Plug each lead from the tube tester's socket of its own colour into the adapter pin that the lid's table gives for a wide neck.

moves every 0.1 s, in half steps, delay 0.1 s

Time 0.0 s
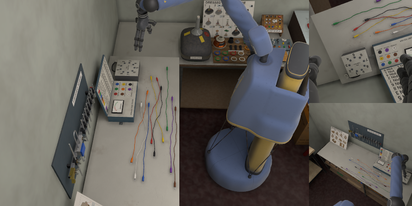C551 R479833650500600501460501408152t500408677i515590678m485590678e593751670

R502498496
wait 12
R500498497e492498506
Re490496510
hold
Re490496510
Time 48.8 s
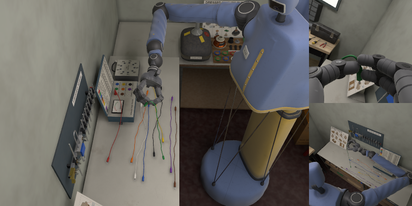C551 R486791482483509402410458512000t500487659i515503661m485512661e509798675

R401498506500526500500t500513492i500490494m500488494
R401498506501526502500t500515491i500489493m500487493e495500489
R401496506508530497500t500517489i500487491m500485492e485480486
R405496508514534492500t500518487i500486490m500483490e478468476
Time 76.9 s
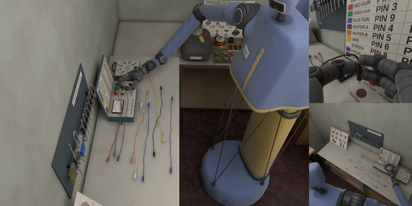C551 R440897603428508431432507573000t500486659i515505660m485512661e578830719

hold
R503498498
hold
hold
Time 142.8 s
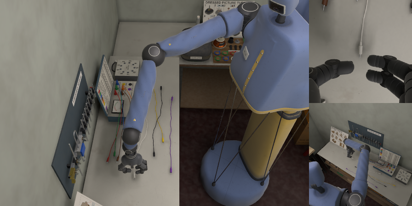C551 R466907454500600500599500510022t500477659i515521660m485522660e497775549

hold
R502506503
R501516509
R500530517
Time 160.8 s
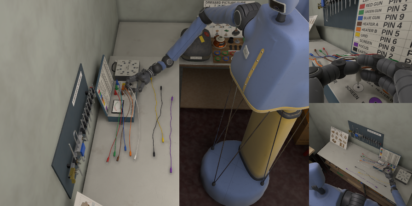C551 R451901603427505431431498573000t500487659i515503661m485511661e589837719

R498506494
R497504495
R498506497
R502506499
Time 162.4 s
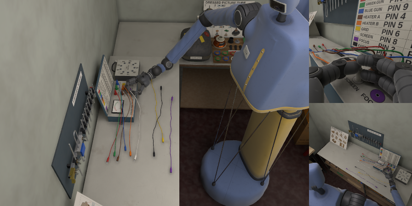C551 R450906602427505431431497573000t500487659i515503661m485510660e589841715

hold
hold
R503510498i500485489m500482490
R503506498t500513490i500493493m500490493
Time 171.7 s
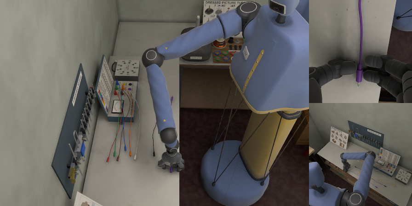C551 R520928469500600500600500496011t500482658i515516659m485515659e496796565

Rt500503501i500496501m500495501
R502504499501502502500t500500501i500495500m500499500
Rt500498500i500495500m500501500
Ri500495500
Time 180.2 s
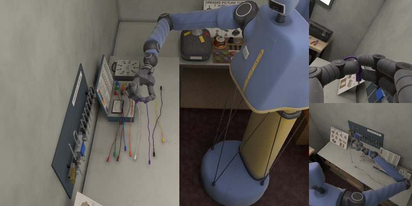C551 R477791487478505403413455517000t500486659i515503661m485511661e516818674

R472522530498510497500
R480538551497510492500
R487552568494508487500e556514566
R490564583491510484500e570514578
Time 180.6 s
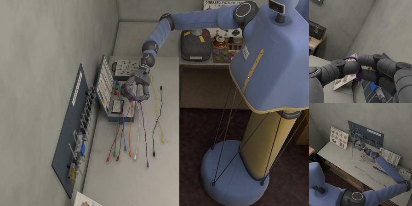C551 R470796494471504404413458524000t500486659i515503661m485511661e521820679

R493570591490510483500e577514580
R493574593490512483500t500512493i500491494m500489494e580512578
R490572593490512483500
R490572593489514481500
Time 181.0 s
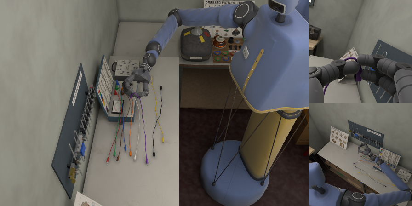C551 R467811513465502406410471533000t500487659i515503661m485511661e536823695

R490572593490516483500t500513492i500490493m500487493
R490572593491516484500t500515490i500488492m500486492e570490561
R490572593491516484500t500517489i500487491m500484491e565482557
R491570595491516484500t500518488i500486490m500484490
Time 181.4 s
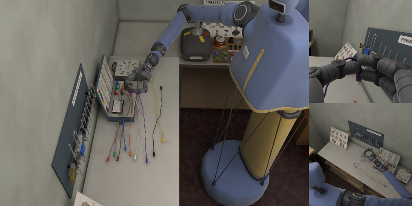C551 R464827534455501411411485544000t500487659i515503660m485511661e552822709

R489570596492516486500t500516490i500488492m500485492
R488570597492518489500t500514491i500489493m500487493
R489570596494518492500t500512493i500491494m500489494
R489568596496516491500t500509494i500493495m500491495
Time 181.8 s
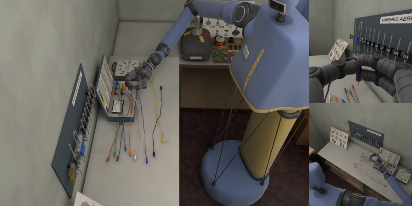C551 R461843555445501416416498555000t500487659i515503660m485511661e564818719

R488568597497516492500t500507496i500495497m500493497e536474531
R487570595498514494500t500505497i500496497m500494497
R485570596499514496500
R487570595499514496500
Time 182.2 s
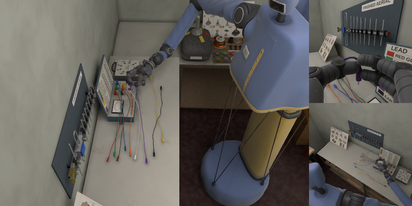C551 R458858577437503423423504564000t500486659i515503661m485511661e573814725

R488572594500512497500t500507496i500495497m500493496
R487576592502510499500t500508496
R485578589502510499500i500494496m500492496
R487580578502508499500t500509495e510514497
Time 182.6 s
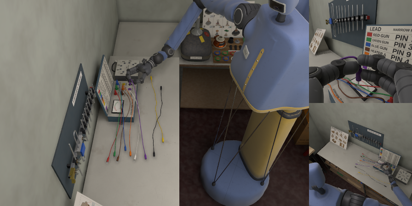C551 R455874598431505428428505569000t500486659i515503661m485511661e579812728

R489578564503506500500i500493496e506524491
R492570545m500491496e505534487
R495560528t500510494m500491495e504538485
R496544512500502500500i500492495m500490495e500530486
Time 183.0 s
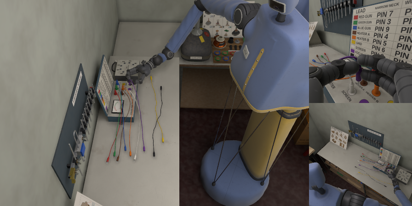C551 R452892612428505431431505572000t500486659i515503661m485511661e581817727

R498530504t500511494
R500512500
hold
Rt500508495i500494496m500492496
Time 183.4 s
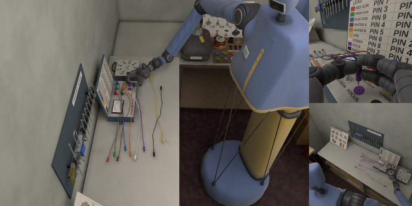C551 R451899614428505431431505573000t500486659i515503661m485511661e580821725

Rt500506497i500496498m500494497
Rt500504497i500497498m500495497
hold
hold
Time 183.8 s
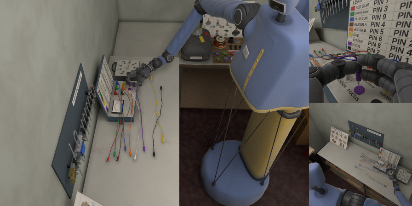C551 R451899614427505431432505573000t500486659i515504661m485511661e580821725

Rt500506497i500496497m500494497
R500494497
Rt500507497i500495497m500493497
R503496498
Rt500508495m500493496
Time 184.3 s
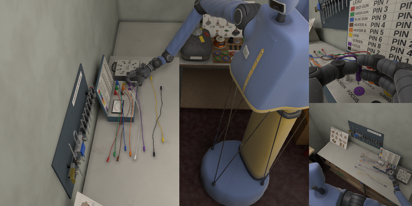C551 R451899614427505431432505573000t500486659i515503661m485511661e580821725

R503500500
R503502500503500500500t500509495i500494496m500492496
R506506501504500499500
R506506501504500499500t500510494i500493495m500491495
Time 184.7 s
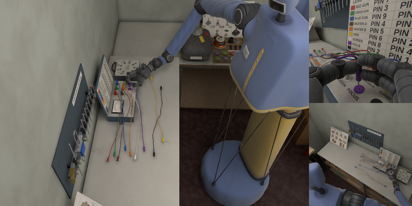C551 R451900614427506431432504573000t500486659i515503661m485511661e580821725

R505508504504500499500
R503506500504500499500
R499506496
R495504493
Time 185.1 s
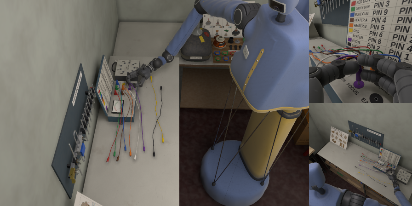C551 R452902615428509432431502573000t500486659i515503660m485511661e580821725

R497506495
R500506497
R504506499
R504504499
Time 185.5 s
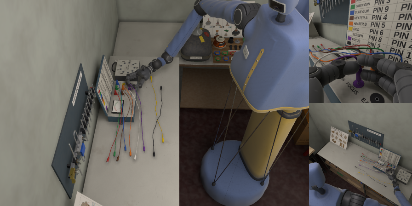C551 R451904614428509432431502573000t500486659i515503660m485511661e580822724

R502504499t500512493i500491495m500489494
R502504499t500514491i500490493m500487493
R502504499t500515491i500489493
R504502499
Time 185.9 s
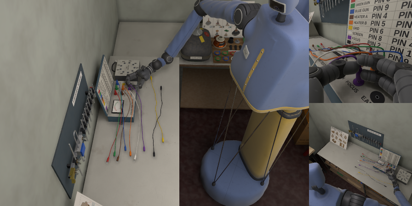C551 R451905614428509432432502573000t500486659i515503660m485511661e580823724

R504504499t500514491
Rt500512493i500492495m500489495
R503506498t500510494i500493496m500491495
R503508498t500507496i500495497m500493497
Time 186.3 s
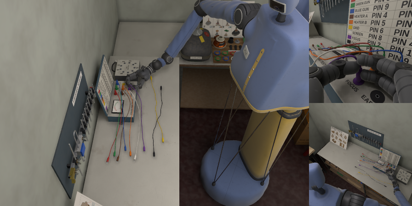C551 R451905614428509432432502573000t500487659i515503660m485511661e580824723

R504510499t500505497i500497498m500495497
R504512499
R502514499
R502516499
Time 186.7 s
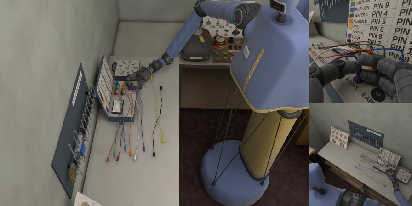C551 R451906614428509432431502573000t500486659i515503661m485511661e580825723

R504516499
hold
Rt500507496i500495497m500493497
hold
Rt500508496i500494497
R504512499t500507496i500496497m500494497
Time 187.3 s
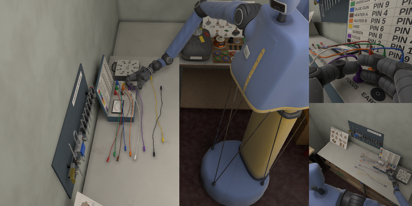C551 R451907614428508432431502573000t500486659i515503661m485511661e580825722

R504506499t500500498i500505499m500501499
R504504499t500494499i500515499m500508499
Rt500491500i500517500m500510500
R511496505t500491500i500515500m500510500
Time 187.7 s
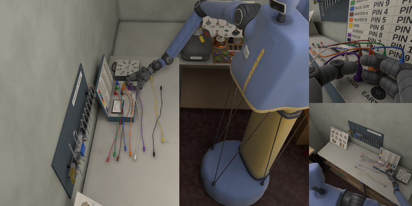C551 R451908614428509432431503573008t500483658i515511660m485514660e580825723

R524486517t500495500i500508500m500507500
R546472519504496502500t500499500i500503500
R569458507511488505500m500501500
R577452480519478509500m500499500
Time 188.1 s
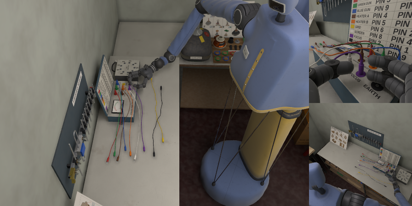C551 R457904617429510431430500572023t500476659i515522660m485523660e583821726

R573458448528468515500
R563468426531460520500e476448512
R554478420532456524500e470464502
R543482423531454527500
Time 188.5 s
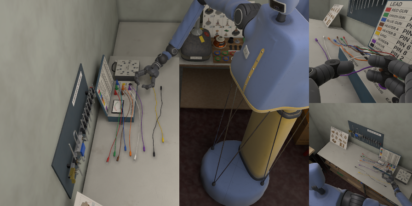C551 R472897606445518419417479552022t500477659i515522660m485522660e581806732

R537486427531452530500
R533490432528452532500
R528492436526452533500
R525492438526450533500
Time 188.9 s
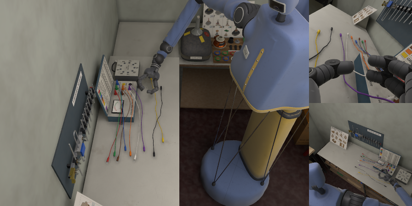C551 R480895591468526409414452516022t500477659i515522660m485522660e575803730

R522494441524450534500
R521494443523452535500
R521496443521452537500
R519494444521452537500
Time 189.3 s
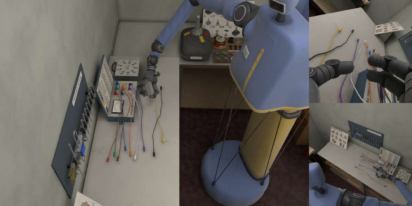C551 R486895579492537407430432479022t500477659i515522660m485522660e566805726

R519496444521452537500e428502458
R518496446521452539500
R518498446518452539500
R519498447518450539500
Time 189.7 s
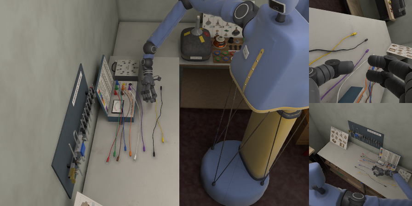C551 R490895568511550414464421450022t500477659i515522660m485522660e553805718

R518498446518450539500
R518498446518452536500
R519498447518452536500
R519498447517452537500
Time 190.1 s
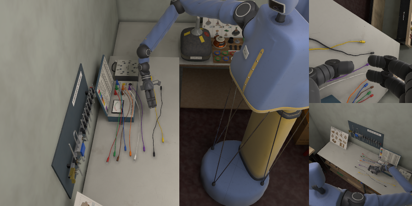C551 R494896557523564427506424435022t500477659i515522660m485522660e538806707

R519500447517452537500e425486428
R519502447518450536500
R519502444518450536500
R521504443519450533500
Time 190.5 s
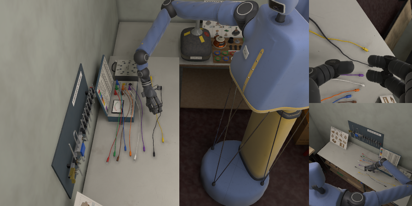C551 R497897547527579445549439438022t500477659i515522660m485522660e523804692

R521504443519450533500
R523504442520450532500
R524506444520452532500
R523508439522452534500
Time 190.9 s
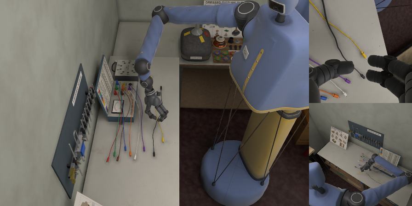C551 R501899536523591465581462456022t500477659i515522660m485522660e508802672

R525512438523450533500e438478368
R526514437525452529500e437462353
R525516438523456525500e441438348
R522516445521462522500e452430353
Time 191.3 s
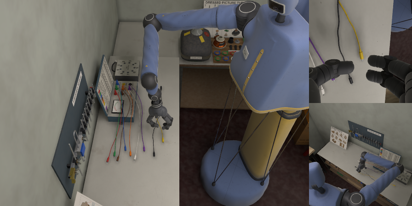C551 R505902524510599487598487484022t500477659i515522660m485522660e495797645

R519518457518468519500e465432371
R515520470514478512500e480454399
R509520479507490507500e490476438
R506516488e496490471
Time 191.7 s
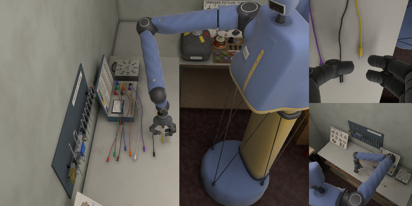C551 R508907516500600499600500504022t500477659i515522660m485522660e487783617

hold
R502498499500500500500
hold
R503498498
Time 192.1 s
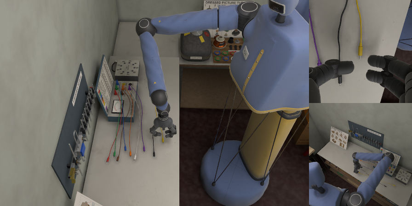C551 R508909515500600500600500505022t500477659i515522660m485522660e486782613

hold
hold
R502500499
hold
hold
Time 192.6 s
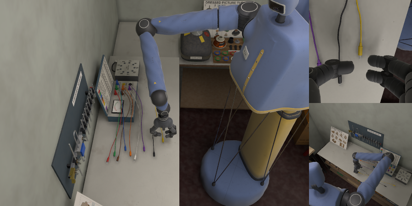C551 R509909515500600500600500505022t500477659i515522660m485522660e486782613

hold
R503508505
R503520515
R500536524
R500548527
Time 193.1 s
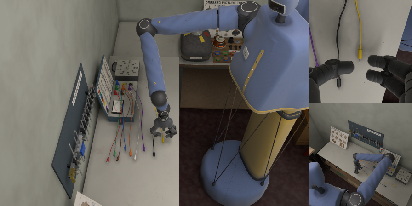C551 R509912517500600500600500505022t500477659i515522660m485522660e487784614

R501554522
R501548512
R503536505
R503522500
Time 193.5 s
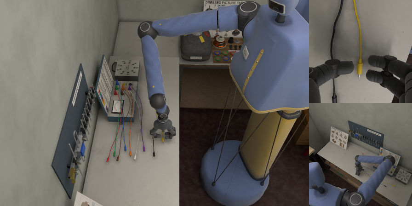C551 R508923522500600500600500505022t500477659i515522660m485522660e488790618

R502510499
hold
hold
hold
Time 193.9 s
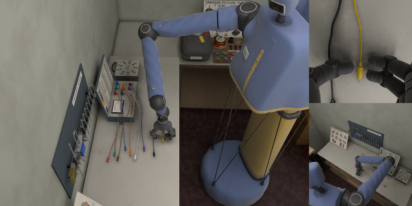C551 R508926522500600500600500505022t500477659i515522660m485522660e489793618

R504498499
R504500499
R504502499
R504504499
R502504499
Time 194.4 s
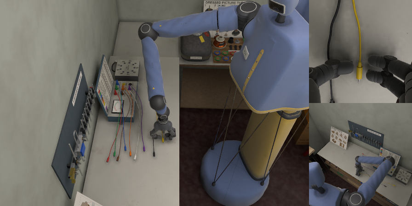C551 R508926522500600500600500505022t500477659i515522660m485522660e489793618

R502504499
R502504499
R502506499
R502504499
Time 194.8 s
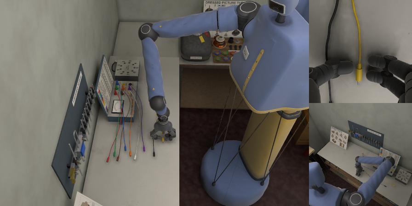C551 R509928522500600500600500505022t500477659i515522660m485522660e489794618

R502498499
hold
R502498499
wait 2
Ri500499500
hold
R502500499
R502504499t500503500i500497500m500497500
Rt500504500i500495500m500495500
hold
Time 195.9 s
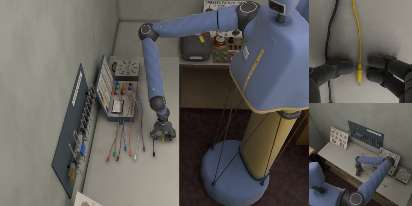C551 R508928522500600500600500505021t500478658i515521660m485521660e489794618

Rt500503501i500496501m500496501
Rt500503501i500496501m500496501
Ri500496501m500496501
Rt500503500i500495500m500495500
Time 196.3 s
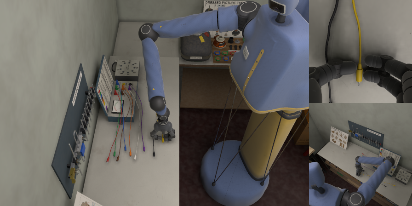C551 R508928522500600500600500505011t500482658i515516660m485516660e489794618

Rt500504500i500495500m500495500
Rt500499500i500495500m500500501
Ri500496500m500501500
Ri500495500
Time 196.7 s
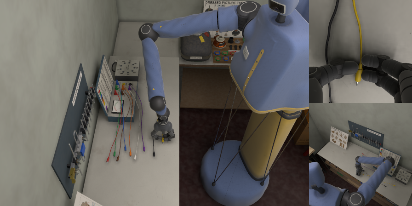C551 R508928522500600500600500505004t500484658i515510660m485512660e489794618

hold
Ri500496501
Ri500496501
Rt500505499i500498499m500497499
